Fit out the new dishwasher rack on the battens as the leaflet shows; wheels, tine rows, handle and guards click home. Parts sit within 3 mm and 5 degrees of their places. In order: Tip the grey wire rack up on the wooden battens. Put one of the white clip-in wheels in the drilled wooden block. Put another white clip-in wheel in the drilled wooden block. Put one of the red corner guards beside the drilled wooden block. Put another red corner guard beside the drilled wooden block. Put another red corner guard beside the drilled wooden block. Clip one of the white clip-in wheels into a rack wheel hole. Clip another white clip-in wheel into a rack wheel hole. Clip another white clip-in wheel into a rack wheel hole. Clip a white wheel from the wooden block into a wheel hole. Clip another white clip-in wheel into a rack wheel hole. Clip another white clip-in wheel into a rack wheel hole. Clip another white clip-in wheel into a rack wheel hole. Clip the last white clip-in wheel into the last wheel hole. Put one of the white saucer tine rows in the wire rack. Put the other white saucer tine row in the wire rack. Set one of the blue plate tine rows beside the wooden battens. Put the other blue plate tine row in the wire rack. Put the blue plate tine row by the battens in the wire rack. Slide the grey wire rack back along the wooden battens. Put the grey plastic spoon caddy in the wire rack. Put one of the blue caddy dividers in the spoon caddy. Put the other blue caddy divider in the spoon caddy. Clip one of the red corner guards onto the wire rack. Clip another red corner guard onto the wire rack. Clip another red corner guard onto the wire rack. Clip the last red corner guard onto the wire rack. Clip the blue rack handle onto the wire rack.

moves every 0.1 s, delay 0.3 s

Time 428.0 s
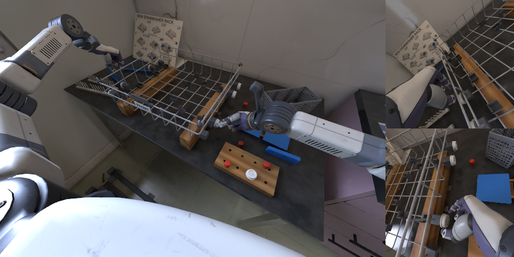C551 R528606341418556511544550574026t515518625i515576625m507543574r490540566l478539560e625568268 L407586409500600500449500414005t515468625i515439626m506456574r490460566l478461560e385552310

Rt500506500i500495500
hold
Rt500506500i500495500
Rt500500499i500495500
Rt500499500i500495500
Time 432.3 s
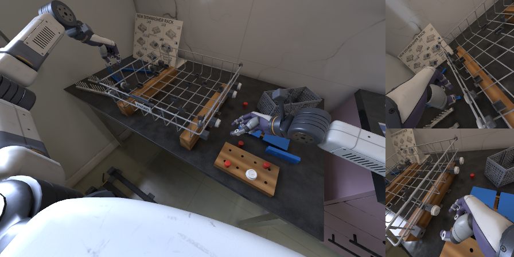C551 R540600330423564504530530591033t515514624i515580625m506543574r490540566l479539560e634563253 L406578410500600500449500414005t515468625i515439626m506456574r490460566l478461560e387548312

R503499491511487493500e505493489
R503499491511486494500
R503499491511486494500
R503499491511487493500
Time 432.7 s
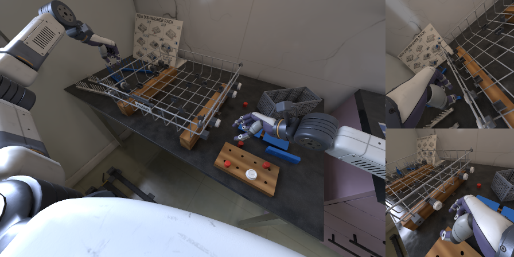C551 R541600326431572501510508599033t515514624i515580625m506543574r490540566l479539560e636562248 L406578410500600500449500414005t515468625i515439626m506456574r490460566l478461560e387548312

R503498491512487493500
R502499491512487493500
R502499491511486493500
R502499491511486493500
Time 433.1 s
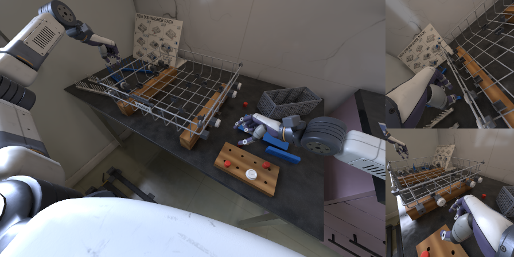C551 R543600323437578500492494600033t515514624i515580625m506543574r490540566l479539560e638559243 L406578410500600500449500414005t515468625i515439626m506456574r490460566l478461560e387548312

R503499491511487493500
R503499490511487494500
R502499491511486494500
R502499491512486493500
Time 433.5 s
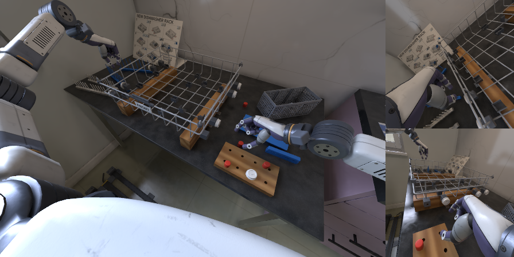C551 R545599318447585503469477592033t515514624i515580625m506543574r490540566l479539560e639558240 L406578410500600500449500414005t515468625i515439626m506456574r490460566l478461560e387548312

R502499491512486493500
R503499491511486493500
R503499491511487493500
R503500490512487493500
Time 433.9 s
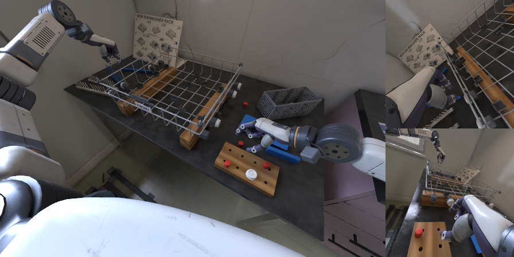C551 R546599314454588508448466579033t515514624i515580625m506543574r490540566l479539560e640556236 L406578410500600500449500414005t515468625i515439626m506456574r490460566l478461560e387548312

R503500490512486493500
R503499490512486493500
R502499490511486493500
R502500490511486493500
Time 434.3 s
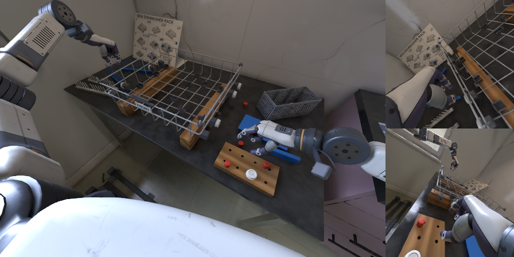C551 R547599310461591515431461560033t515514624i515580625m506543574r490540566l479539560e640557232 L406578410500600500449500414005t515468625i515439626m506456574r490460566l478461560e387548312

R503500490511486493500
R503500490511487493500
R503499491512487493500
R503500491512486493500
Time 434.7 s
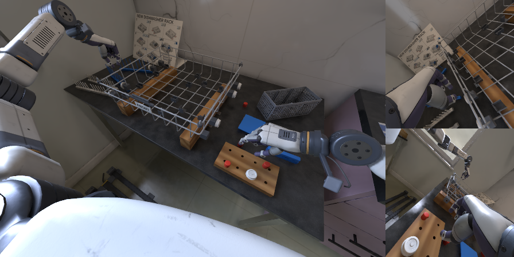C551 R548598307466591522418460541033t515514624i515580625m506543574r490540566l479539560e641558229 L406578410500600500449500414005t515468625i515439626m506456574r490460566l478461560e387548312

R503500490511486493500e501497494
R503500490511486493500e501496494
R503500490511487493500
R503500490511487493500
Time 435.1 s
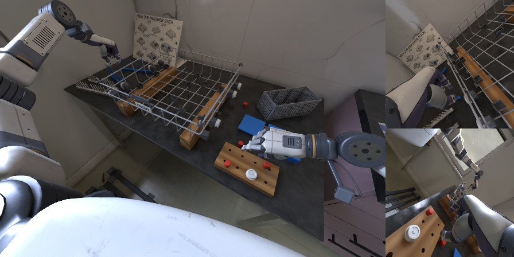C551 R550598303470590533407465513033t515514624i515580625m506543574r490540566l479539560e641558226 L406578410500600500449500414005t515468625i515439626m506456574r490460566l478461560e387548312

R503500490511486494500
R503500491511486494500
R504500491511487493500
R504500490511487493500
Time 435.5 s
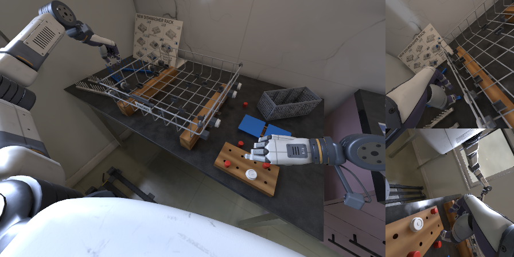C551 R551598299472587541404473492033t515514624i515580625m506543574r490540566l479539560e641557223 L406578410500600500449500414005t515468625i515439626m506456574r490460566l478461560e387548312

R503500490511487493500
R503503491510488494500
R503506493509489494500
R502511495506492496500
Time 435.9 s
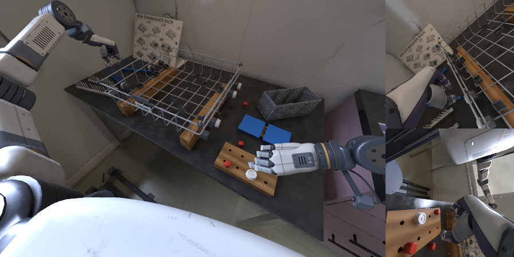C551 R553598295471581551407488466033t515514624i515580625m506543574r490540566l479539560e641557220 L406578410500600500449500414005t515468625i515439626m506456574r490460566l478461560e387548312

R501516497504496498500
R501515499
R500511499
R500506500
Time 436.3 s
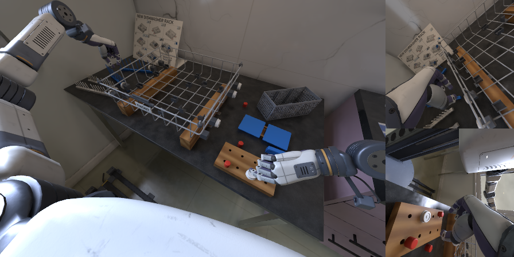C551 R554600292469577556412498453033t515514624i515580625m506543574r490540566l479539560e641557218 L406578410500600500449500414005t515468625i515439626m506456574r490460566l478461560e387548312

hold
hold
hold
hold
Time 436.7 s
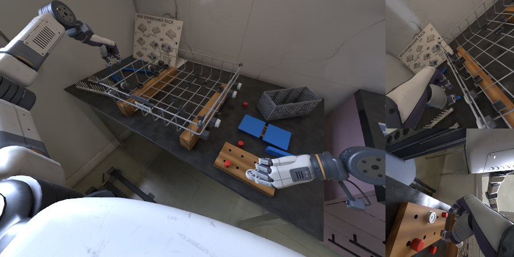C551 R554605292469576557412500452033t515514624i515580625m506543574r490540566l479539560e641558217 L406578410500600500449500414005t515468625i515439626m506456574r490460566l478461560e387548312

R500505500500499500500
R500511500
R500518500
R500522500500500499500
R500521500
R500518501
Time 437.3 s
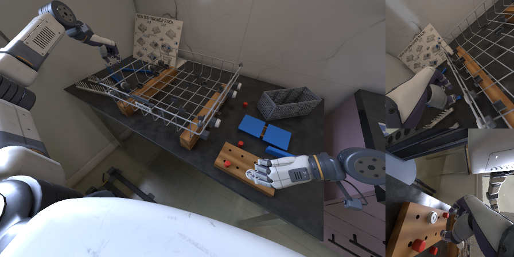C551 R554607292469576556412500452033t515514624i515580625m506543574r490540566l479539560e641559218 L406578410500600500449500414005t515468625i515439626m506456574r490460566l478461560e387548312

R500513500
R500509500
hold
R500501500
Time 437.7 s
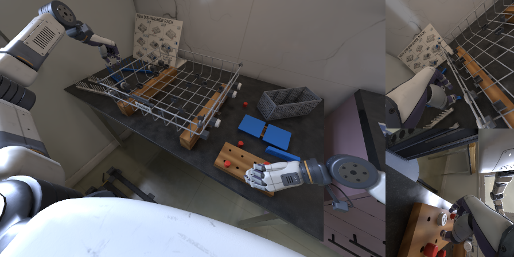C551 R554615292469577556412500452033t515514624i515580625m506543574r490540566l479539560e641561219 L406578410500600500449500414005t515468625i515439626m506456574r490460566l478461560e387548312

hold
Rt500505500i500495500
hold
Rt500505500i500495500
Rt500504500i500495500
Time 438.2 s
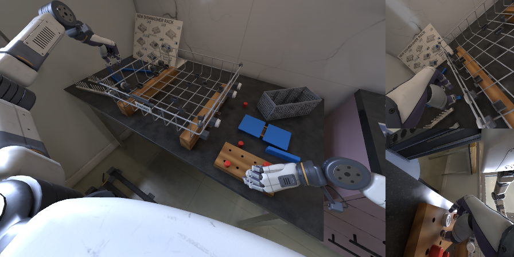C551 R554619292469577556412500452033t515514624i515580625m506543574r490540566l479539560e640562220 L406578410500600500449500414005t515468625i515439626m506456574r490460566l478461560e387548312

Rt500504500i500495500
Rt500504500i500495500
Rt500504500i500495500
Rt500504500i500495500
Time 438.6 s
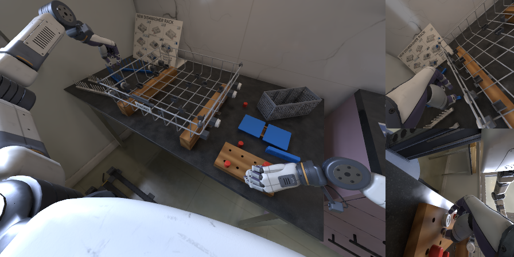C551 R554618292469577556412500452025t515519624i515575625m506543574r490540566l479539560e640562220 L406578410500600500449500414005t515468625i515439626m506456574r490460566l478461560e387548312

Rt500504500i500494500
Rt500503499i500496499
Rt501508498i501491498m500500498r500500498l500500498
Rt501514497i502487496m500500497r500500497l501500497
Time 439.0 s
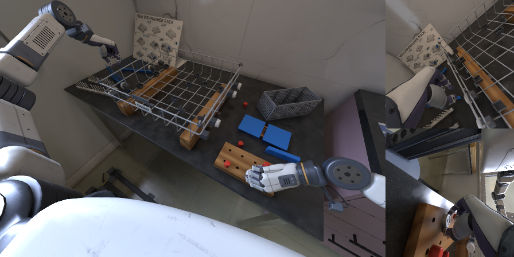C551 R554618292469577556412500452019t515523625i515570626m506543574r490540566l479539560e640562220 L406578410500600500449500414005t515468625i515439626m506456574r490460566l478461560e387548312

Rt501514497i502486496m500500497
Rt501515497i502485496m500500497r500500497l501501497
Rm500500497r500500497
Ri502486496m500500497l500500498
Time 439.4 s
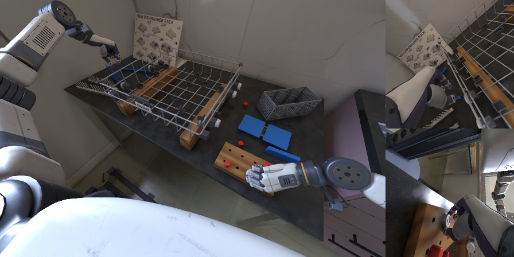C551 R554618292469577556412500452017t515524624i515568626m506544573r490540565l478539559e640562220 L406578410500600500449500414005t515468625i515439626m506456574r490460566l478461560e387548312

Rm500500497r500500497l500500498
R500498500 L498499497
R500495500m500500497r500501497l500501498 L495499492
R500489500 L491497484500499500500
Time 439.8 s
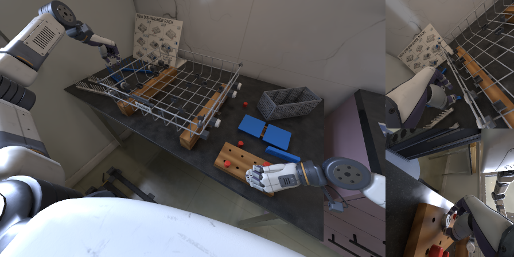C551 R554618292469577556412500452016t515524624i515568625m506544568r490540560l479540555e640562220 L406578410500600500449500414005t515468625i515439626m506456574r490460566l478461560e387548312

R500480500 L486496474
R499476500498501501500m500501498r500501499l500501498e501490500 L483496468500499500500
R498476502496504502500 L482498467500498500500
R497482504494507504500 L486504473
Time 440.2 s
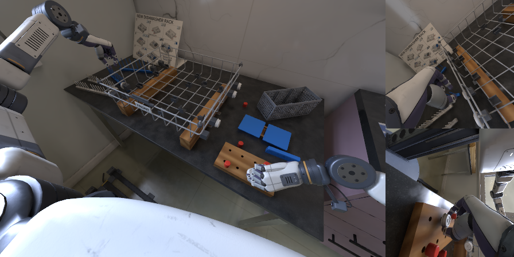C551 R554615292469577556412500452016t515524624i516568625m506544565r490541557l478541552e640561219 L403577405500600500450500414005t515468625i515439626m506456574r490460566l478461560e384549308

R496490505491510505500r499501499 L492511482
R496496507490512506500 L497517490
R496498508489513507500 L500519496
R495499507489513507500 L501517499
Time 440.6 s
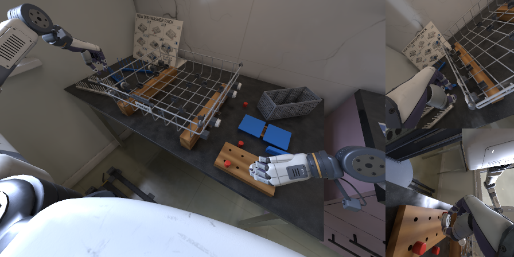C551 R553606293470579553409494459017t515524624i516568625m506545563r490542557l478541551e641558219 L397578393499600501451500413005t515468625i515439626m506456574r490460566l478461560e375550295

R495499507489513507500 L501513499
R495499506489513507500 L501507499
R495498506489513506500 L500502500
R496498507489513506500
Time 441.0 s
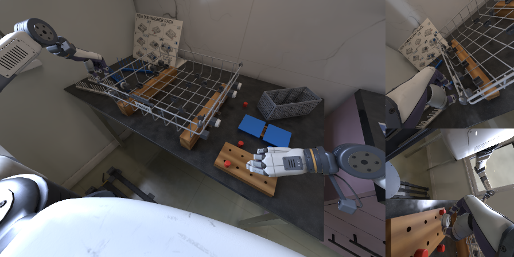C551 R552605296472584546405481476017t515524624i516568625m506545563r490542556l478542551e641559221 L397584391500600500451500413005t515468625i515439626m506456574r490460566l478461560e372551291

R496499507489513507500
R496499507489513507500
R495499507489513507500
R495499507489513506500 L500500500
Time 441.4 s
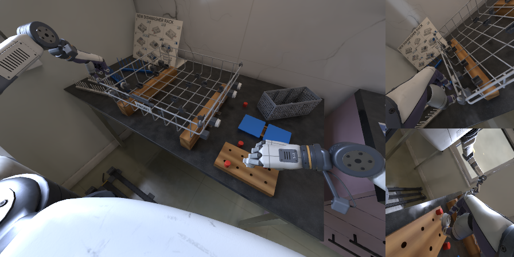C551 R549605298471589535405468502017t515524624i516568625m506545563r490542556l478542551e641559224 L397586391500600500451500413005t515468625i515439626m506456574r490460566l478461560e372551291

R496499507489513506500
R496499507489513507500
R496499506489513507500
R496500506489513506500e500494507
